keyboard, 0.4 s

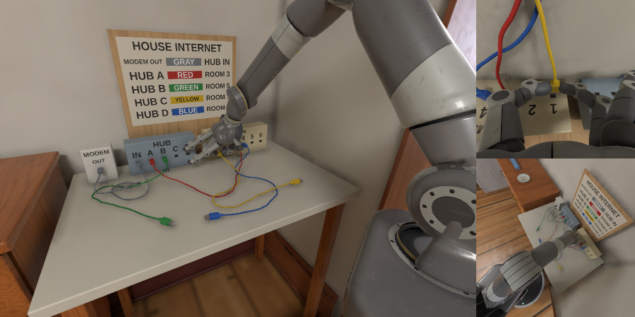R -75 355 812, -31 87 39, -86 -9 -50, 11, tips 0 -19 157, 30 125 157, 0 15 160, -30 126 155. Base. Camera 1223, 0 42 91, 100 -1 0

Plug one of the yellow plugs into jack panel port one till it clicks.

> a6 r1 w16 i1 e2 l3 x11
